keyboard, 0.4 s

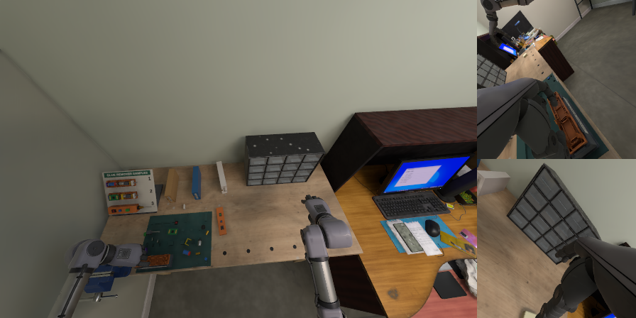R 309 696 240, 21 97 10, -7 -9 99, 96, tips 15 -12 123, 26 105 124, 5 106 125, -16 106 122, -40 102 103. L -427 812 73, -6 100 3, -100 -6 -1, 28, tips 15 -17 108, 24 -76 110, 5 -44 74, -11 -40 66, -27 -37 59. Base. Camera 1804, 0 79 62, 100 0 0

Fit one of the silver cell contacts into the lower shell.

L> a1 f4 w6 q1 x3 thumb 0 -3 0 index 0 2 0
